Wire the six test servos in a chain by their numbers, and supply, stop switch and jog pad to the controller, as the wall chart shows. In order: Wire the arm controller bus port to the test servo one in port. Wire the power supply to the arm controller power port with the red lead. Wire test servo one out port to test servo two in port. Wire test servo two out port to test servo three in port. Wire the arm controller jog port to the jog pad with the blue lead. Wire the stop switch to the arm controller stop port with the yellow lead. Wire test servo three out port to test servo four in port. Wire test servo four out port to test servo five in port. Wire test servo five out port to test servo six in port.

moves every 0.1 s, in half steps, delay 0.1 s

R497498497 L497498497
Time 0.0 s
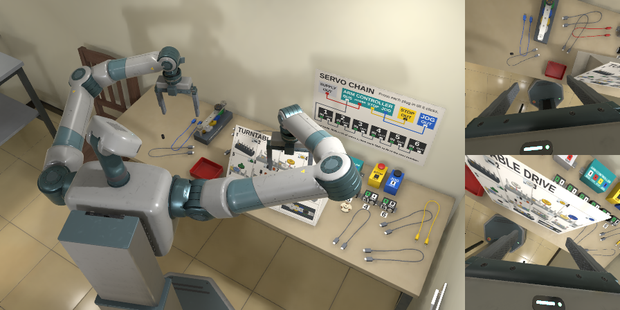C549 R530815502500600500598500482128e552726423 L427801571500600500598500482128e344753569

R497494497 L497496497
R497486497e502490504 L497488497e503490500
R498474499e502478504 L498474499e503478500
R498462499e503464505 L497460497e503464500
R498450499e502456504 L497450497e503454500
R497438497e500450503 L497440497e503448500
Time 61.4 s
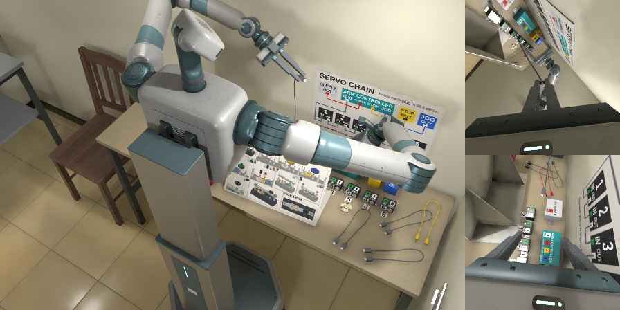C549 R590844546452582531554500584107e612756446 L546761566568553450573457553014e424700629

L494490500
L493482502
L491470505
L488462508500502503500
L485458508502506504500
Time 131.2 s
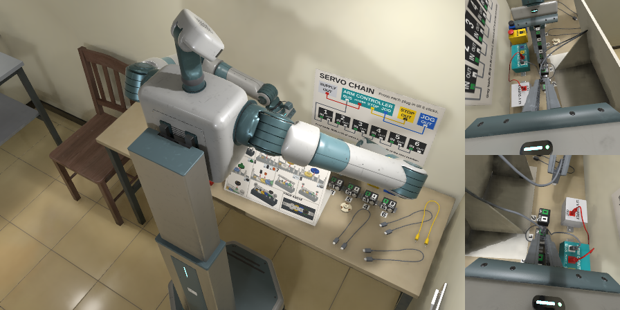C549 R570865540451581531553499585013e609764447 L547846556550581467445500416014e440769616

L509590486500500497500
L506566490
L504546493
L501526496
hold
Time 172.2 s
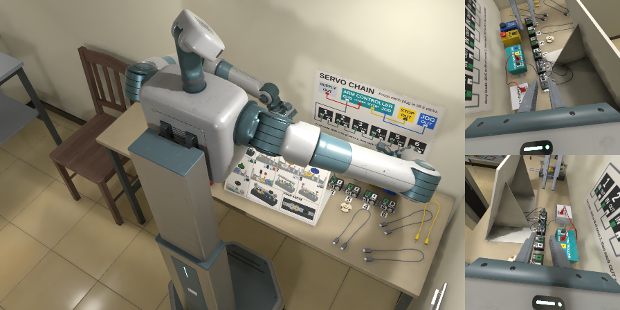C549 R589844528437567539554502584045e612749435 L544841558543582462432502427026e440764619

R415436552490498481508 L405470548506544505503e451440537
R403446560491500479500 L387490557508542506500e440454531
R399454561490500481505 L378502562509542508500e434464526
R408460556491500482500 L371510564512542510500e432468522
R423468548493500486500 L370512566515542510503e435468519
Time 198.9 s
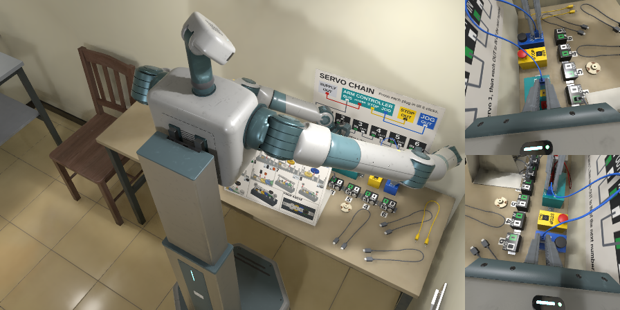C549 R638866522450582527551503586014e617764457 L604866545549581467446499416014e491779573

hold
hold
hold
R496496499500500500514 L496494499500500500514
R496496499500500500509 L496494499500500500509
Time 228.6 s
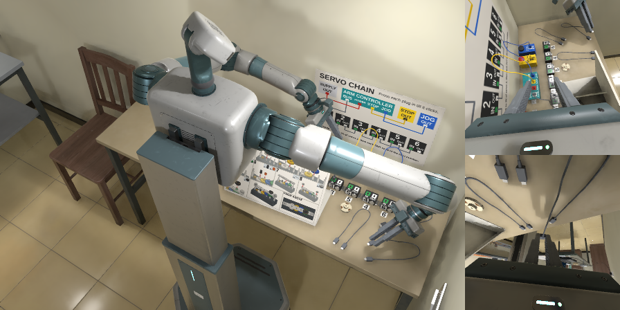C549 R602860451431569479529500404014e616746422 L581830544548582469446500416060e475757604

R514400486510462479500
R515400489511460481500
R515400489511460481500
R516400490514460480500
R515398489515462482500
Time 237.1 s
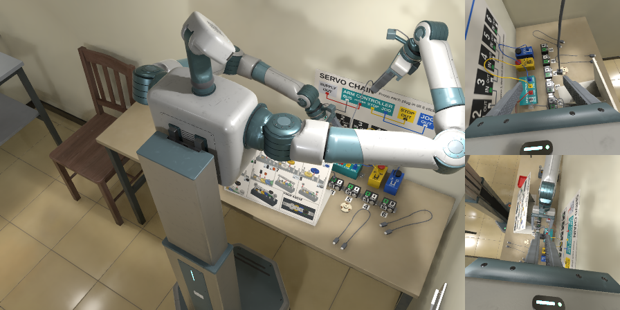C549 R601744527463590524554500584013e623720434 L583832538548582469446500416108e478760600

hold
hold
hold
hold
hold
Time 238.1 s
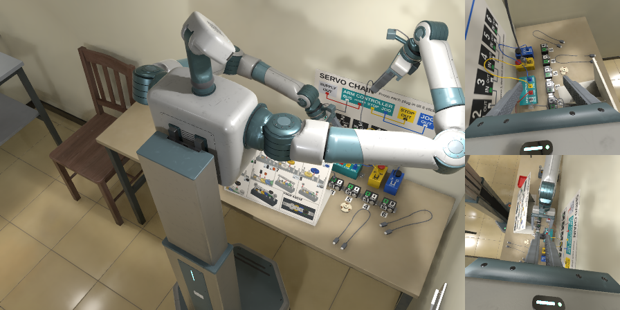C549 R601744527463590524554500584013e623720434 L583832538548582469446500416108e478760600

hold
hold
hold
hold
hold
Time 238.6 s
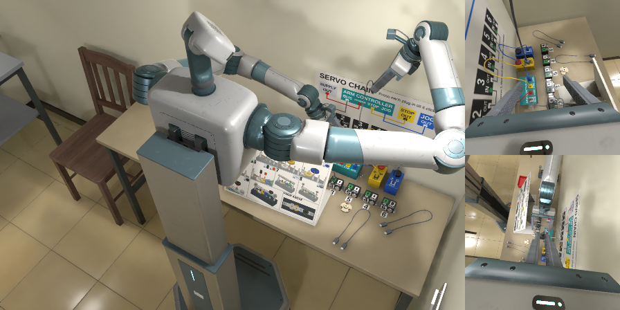C549 R601744527463590524554500584013e623720434 L583832538548582469446500416108e478760600

hold
hold
hold
hold
hold
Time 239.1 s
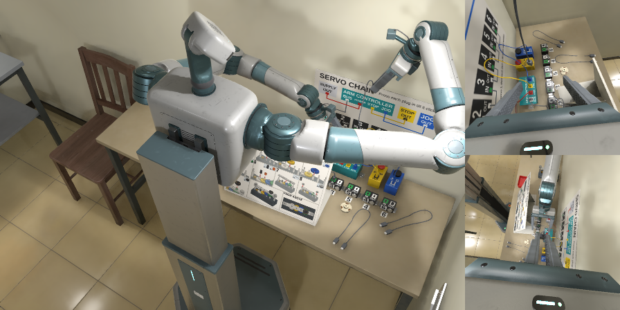C549 R601744527463590524554500584013e623720434 L583832538548582469446500416108e478760600

hold
hold
hold
hold
hold
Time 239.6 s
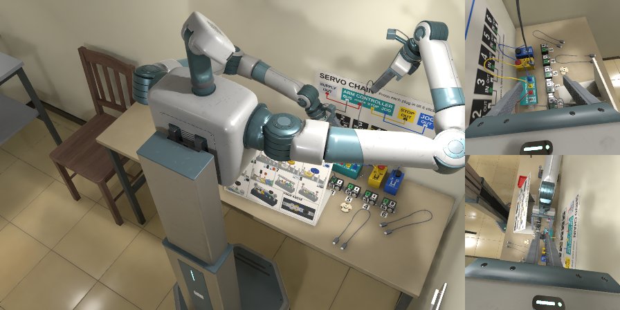C549 R601744527463590524554500584013e623720434 L583832538548582469446500416108e478760600

hold
hold
hold
hold
hold
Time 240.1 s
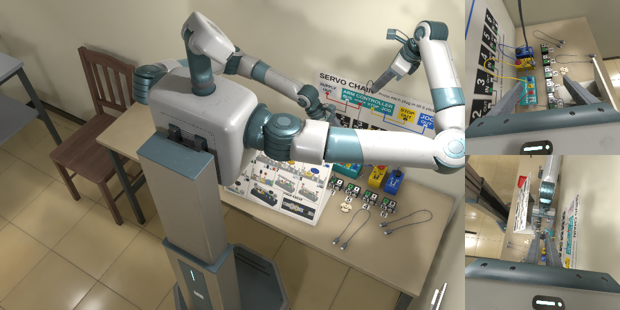C549 R601744527463590524554500584013e623720434 L583832538548582469446500416108e478760600

hold
hold
hold
hold
hold
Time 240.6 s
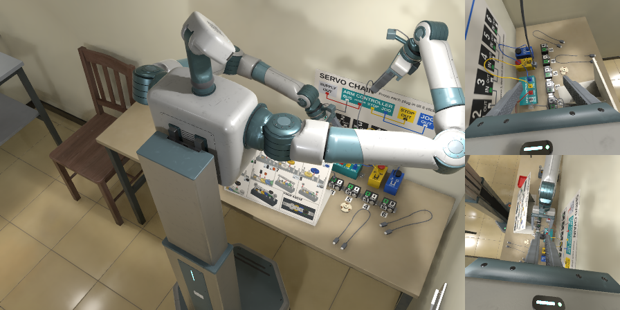C549 R601744527463590524554500584013e623720434 L583832538548582469446500416108e478760600

hold
hold
hold
hold
hold
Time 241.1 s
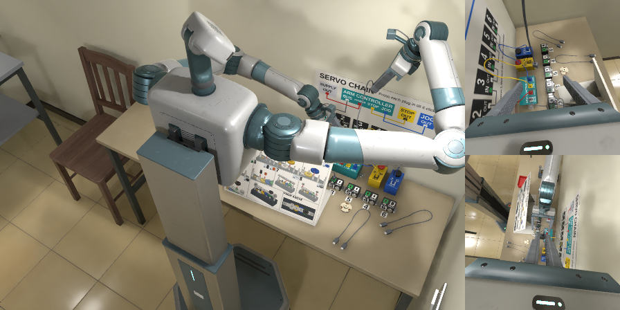C549 R601744527463590524554500584013e623720434 L583832538548582469446500416108e478760600

hold
hold
hold
hold
hold
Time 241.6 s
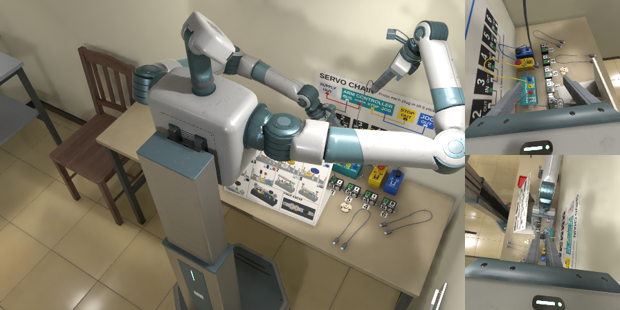C549 R601744527463590524554500584013e623720434 L583832538548582469446500416108e478760600

hold
hold
hold
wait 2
L507498495500506497485
L518500491498512496460
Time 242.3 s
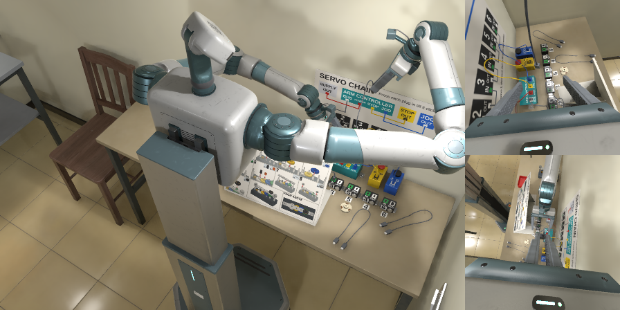C549 R601744527463590524554500584013e623720434 L583832538548582469446500416108e478760600

L537502484497522495465
L551504480495528493466
L555502475495528493500
L547502474497522495495
L532498477
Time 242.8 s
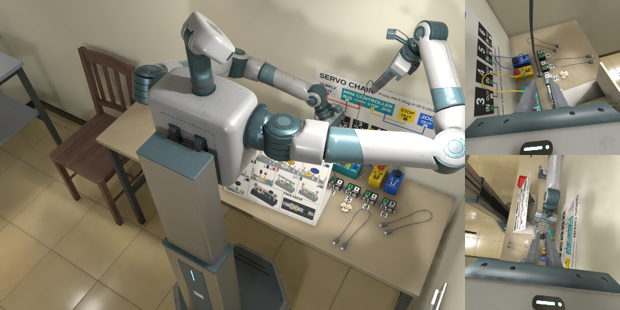C549 R601744527463590524554500584013e623720434 L593833534545579458432499426028e486762592

L518498484
L506498492
hold
hold
hold
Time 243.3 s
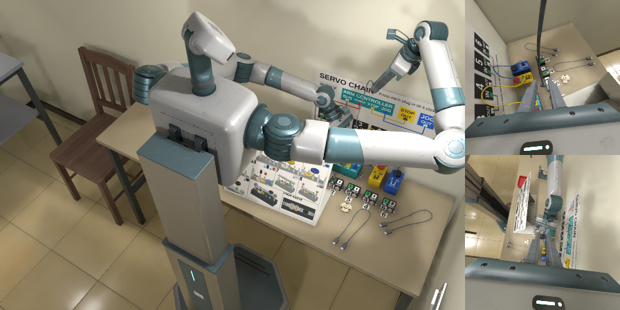C549 R600744527463590524554500584013e623720434 L597833532544578456430500429028e488762590

L496498499501500498472
hold
hold
hold
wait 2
R497508495
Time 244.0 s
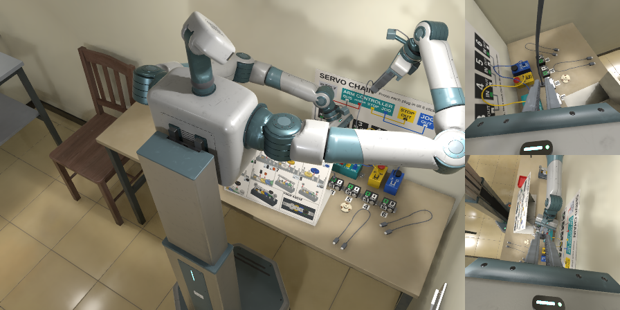C549 R601744527463590524554500584013e623720434 L597834532545578457430501429014e488762590

R496524492
R497546485500500503500 L493502499500498500500
R498568480 L486508501500496500500
R500592472502500504500 L477522502500492503500
R501610467505500504500 L475538502500488503500e489512504
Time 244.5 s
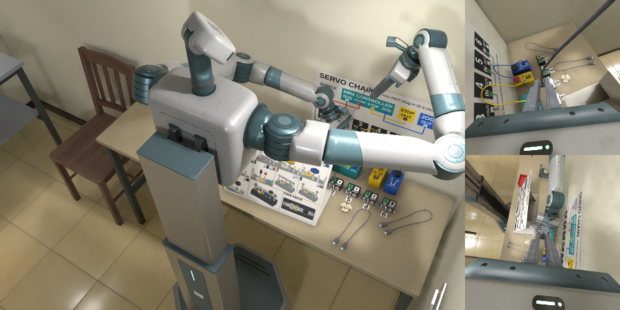C549 R601753524462589524554500584013e621723427 L596835532545578457431501428014e487763591

R502622463505500504500 L472558500502484504500
R504626461505500504500 L470574496503480503500
R504628461503500505500 L471584491503480503500
R502628463503500505500 L475586487502480504500
R502630463502500504500 L479582485502484504500
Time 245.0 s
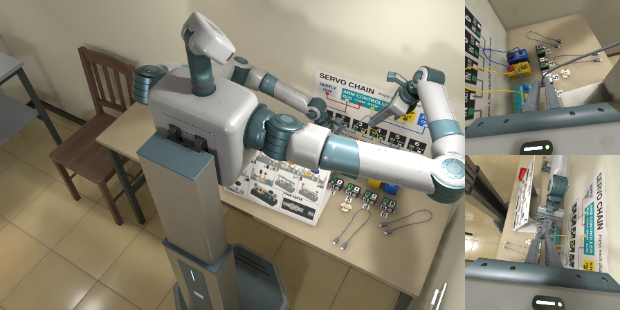C549 R602781517458587526554500584013e617725414 L590849531548580464441500419014e483771589

R502630463503500503500 L484572484502488504500
R504628461503500503500 L489558488502492501500
R504628461505500504500 L494544492
R501628462503500505500 L494528495e504512485
R502630463 L496514499
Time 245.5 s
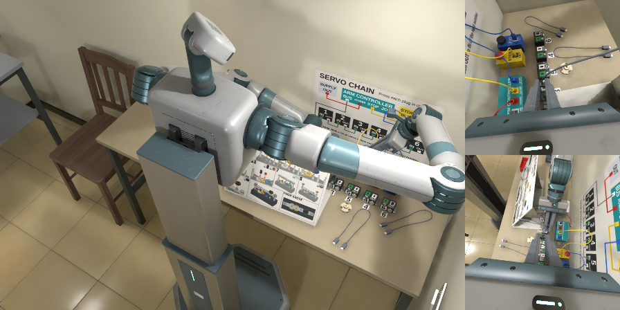C549 R603810509454584529553500585013e615728410 L588864529549581469447499415014e482779584

R502628463503500503500
R505628465503500503500e506534521 L497500500
R511622475503500503500
R515616492503500503500
R522606511502500504500
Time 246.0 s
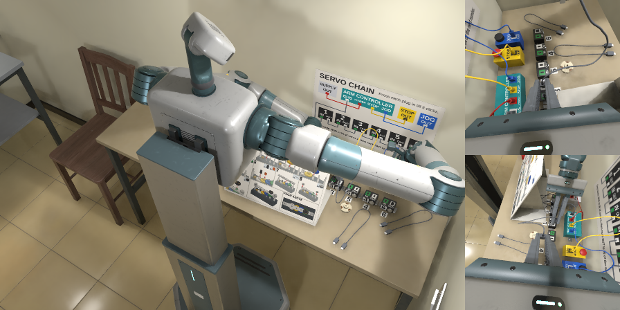C549 R605838502451582530553500585013e616736415 L588865529549581469447499415014e483779584

R527598530502500504500
R531586544
R530576548502500501500
R523560541
R515548526
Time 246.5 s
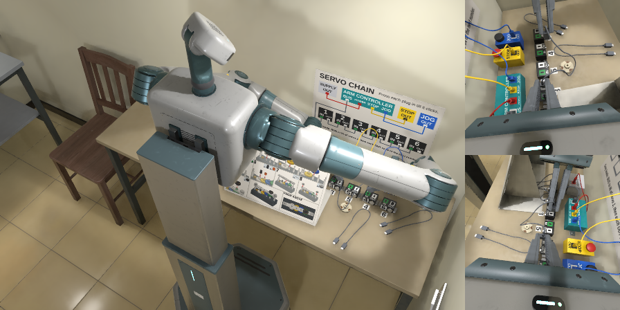C549 R611857508448580531553501585013e617750426 L588865529549581469447499415014e483779584

R507530514
R502518507
hold
R497502500
hold
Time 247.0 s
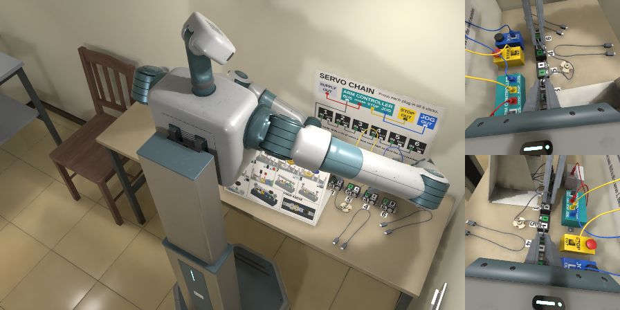C549 R613864512448580532553501585013e617756432 L588865529549581469447499415014e483779584

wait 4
R497500500 L497500497
R497502500e501502511 L497502497
R499508502 L497508497
R499510502503502500500 L496510499499500502500
R499514502 L494514498
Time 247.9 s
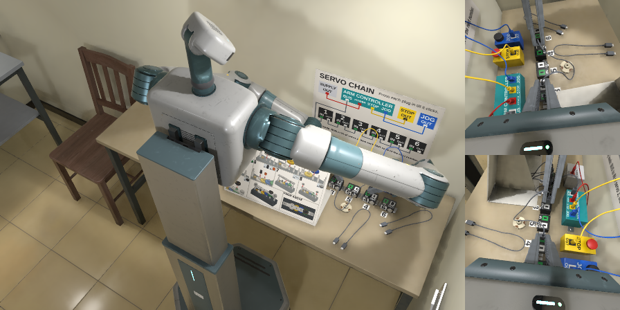C549 R613865512448580532553501585013e617756433 L588866529549581469447499415014e483779583

R497516500 L496514499
R496518502 L496518499
R496518502 L498518499
R497518500498500499500 L498518499
R496518499 L498520499
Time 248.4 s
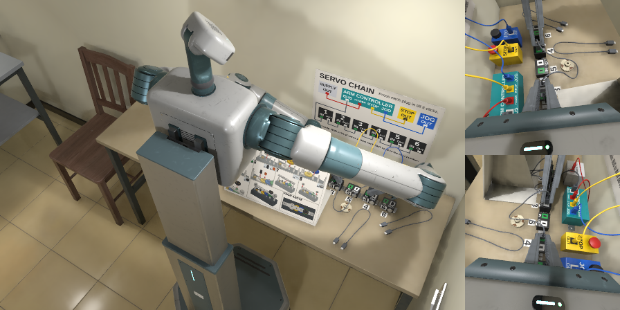C549 R613869513448579533554499584013e616759435 L588869529549581468447498415014e483781581

hold
R496508499 L498508499
R496502499 L497504497
R497498497 L497500497
R497496497 L497498497
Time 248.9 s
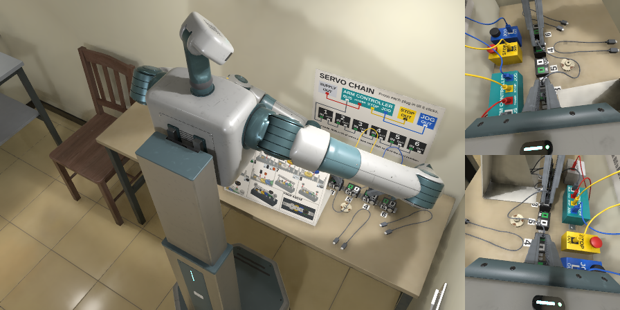C549 R613870513448579533554500584013e616760435 L588870529549581468447499415014e483781581

hold
hold
hold
hold
R498496499500500500514 L497496497500500500515
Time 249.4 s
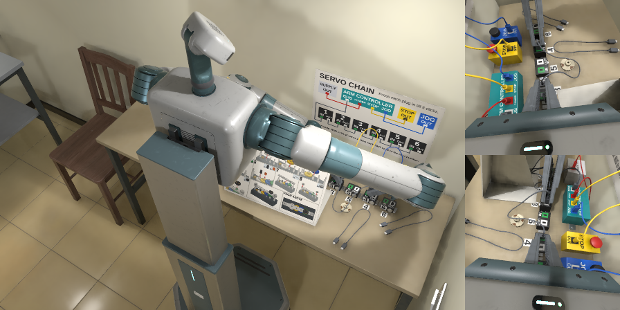C549 R613870513449579533554500584013e616759435 L588870529548582468447499415014e483781581

R498496499500500500509 L497496497500500500509
hold
R497496500 L497498500
R497494500 L496494502
R500488497 L492490504
R509476492 L487476510
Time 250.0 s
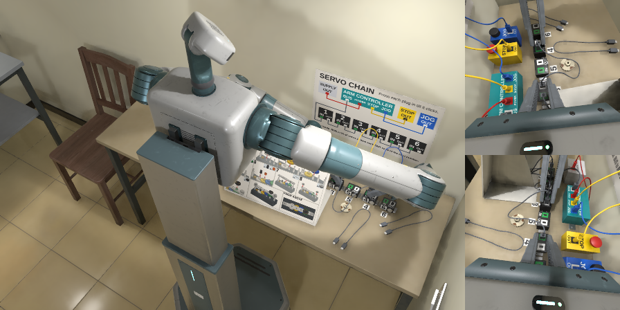C549 R613870512449579533554500584022e616759434 L588870529548582468447498415023e483781581

R519460487 L480460517
R525444482498502499500 L477440525500500500506
R531434479497504497500 L473420529e481452557
R532430477495510493500 L473402532500502500513
R528434479493516489500 L477388530501502498500
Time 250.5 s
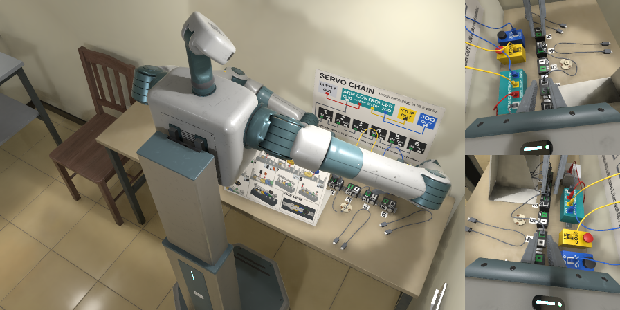C549 R618861510450580533555500584022e617753430 L584861533548582469447499415029e479776589

R521444481490522487503 L484388523501502498513
R514458486486528483500 L490400512
R509466489483532480500 L493420505502502501505
R504472493483536480500 L496444499
R504474493480536480500 L497464497
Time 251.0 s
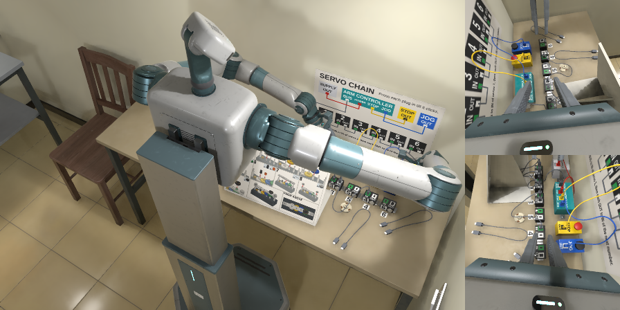C549 R623850506467589532570500571025e617740419 L581838538548582469446500416060e477762600

R502474491479538482500
R501472490477538484503
R501472490477538484500 L497498500
R499472489476536485500
R499472489475538487500
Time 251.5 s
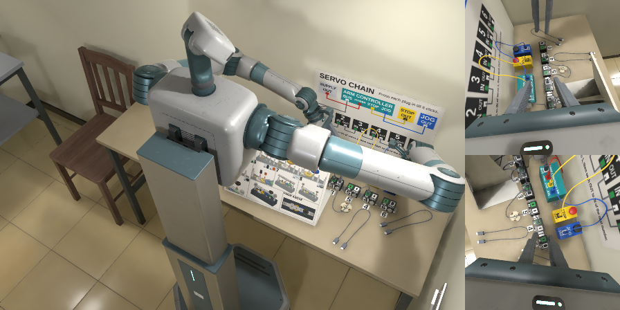C549 R624844504487596523587500549028e617735416 L581835538548582469446500416060e477761601

R500472487475538489500e507496516
R499476486475540492500e509498523
R497482485475540492503
R497490482474540494500
R498498480475538495500
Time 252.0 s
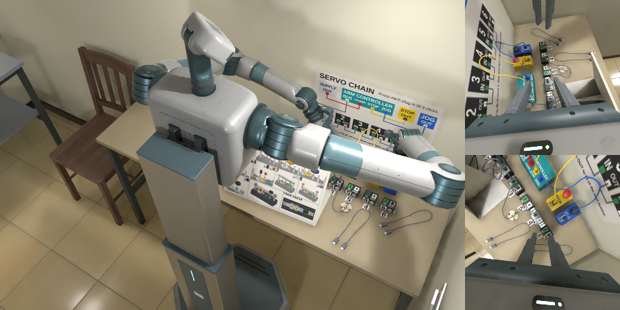C549 R625840501498600509597500524031e618735419 L581835538548582469446500416060e477761601

R501506477476538498500
R501514477474540499500
R501518474474540499500
R498520475475540502503
R498520475476540504500
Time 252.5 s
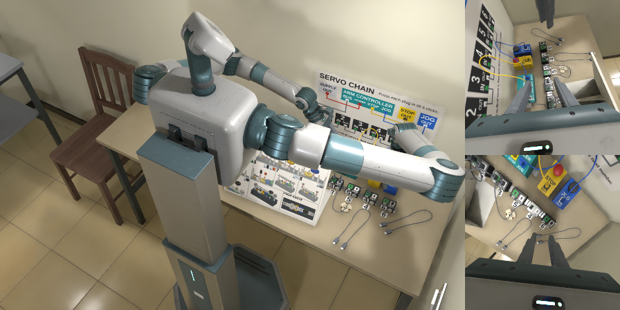C549 R625842496499599490600500494031e620738426 L581835538548582469446500416060e477761601

R496520476476540504500
R496520476478540505500
R496520476476540506500
R496520476478540508500
R495520478478540510503
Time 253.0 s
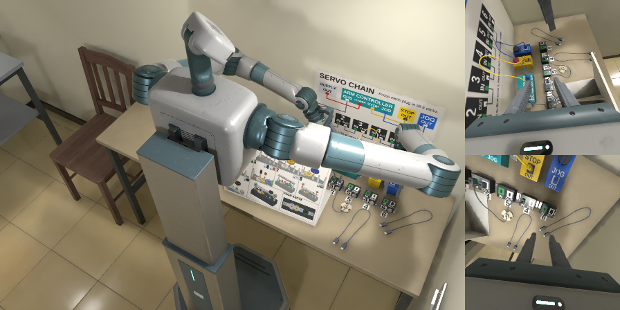C549 R625847491490596474593500464034e621743433 L581835538548582469446500416060e477761600

R495520478480540512500
R495518478481540513505
R495518481481540513500
R495518481481540513500e499522533
R496518483483540514500 Le503494500
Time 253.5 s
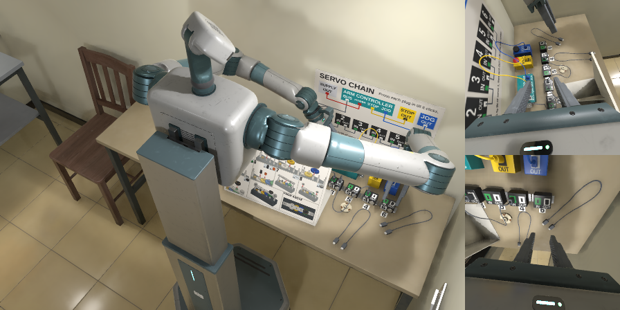C549 R625852486471589465578501437039e620748439 L581835538548582469446500416060e477761601

R496518483484540516500
R497518485486540517500
R497520485487540518503
R497518485489540517500
R496520486490538518504
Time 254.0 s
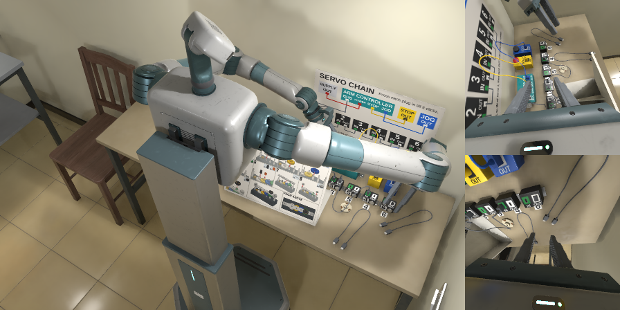C549 R624857483447579468552500415043e619756446 L581835538548582469446500416060e477760601

R496524489492534516500
R496532492494530513500
R495540493497522510500
R497546495498514506500
R495546496497508503500
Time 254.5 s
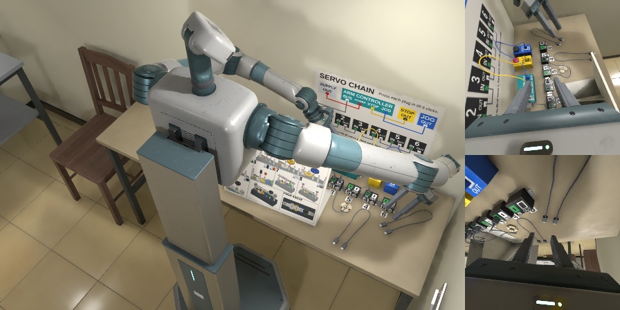C549 R624864481432570478531501405043e616766453 L581835538548582469446500416060e477760601

R497540497
R496528499
R496516499
R497506500
hold
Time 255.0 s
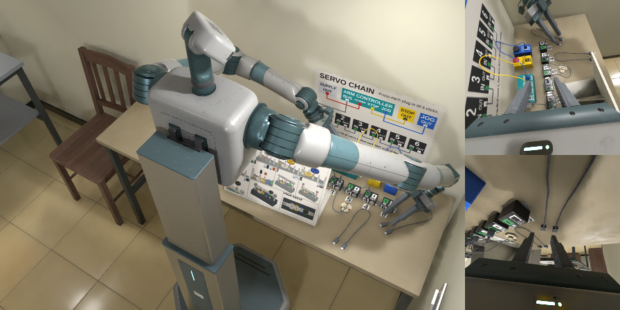C549 R624871481431569480528500404043e613772459 L581835538548582469446500416060e477760601

hold
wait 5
R496494499
hold
hold
hold
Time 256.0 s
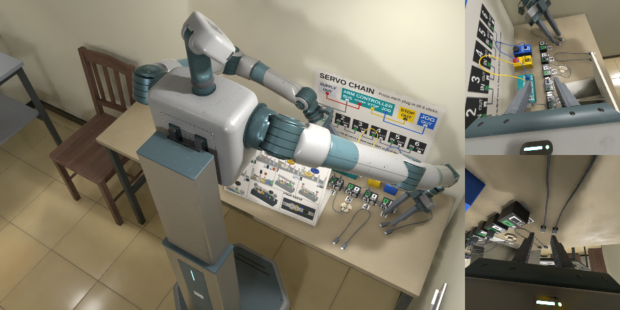C549 R624871481431570479529500404043e613772459 L581835538548582469446500416060e477760601

R493504499500498500493
R488512498500498500484
R484524497
R483530496500498500500
R484530497
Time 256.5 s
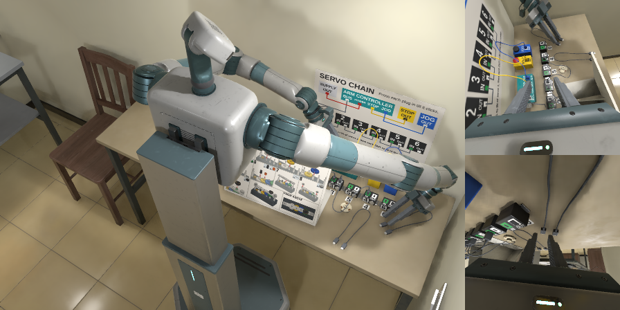C549 R623875480431570479529500404027e612773461 L581835538548582469446500416060e477760601

R487524497
R491514498
R494506498
hold
hold
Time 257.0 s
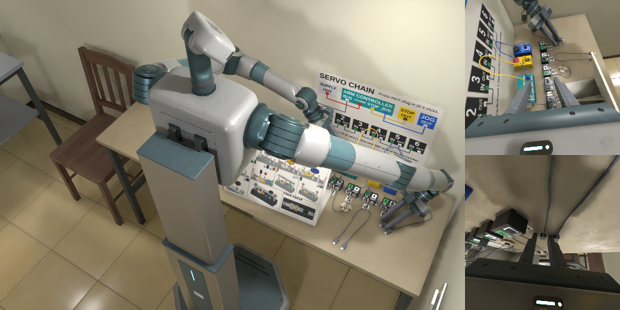C549 R622879480431569478530500405028e609778465 L581835538548582469446500416060e477760601

hold
hold
R496500499501498498472
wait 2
R493500499500500500500
hold
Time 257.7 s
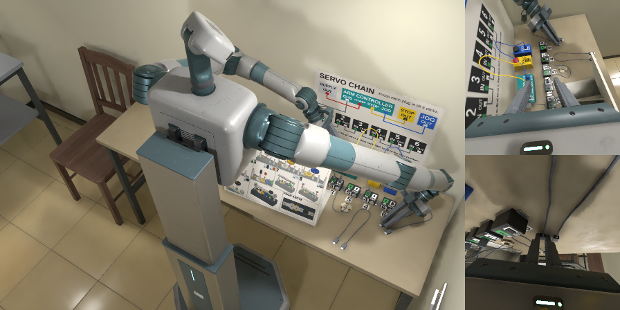C549 R622879480432570478531500405013e609778465 L581835538548582469446500416060e477760601

hold
hold
R493492499
R493482499
R496466499501498498500
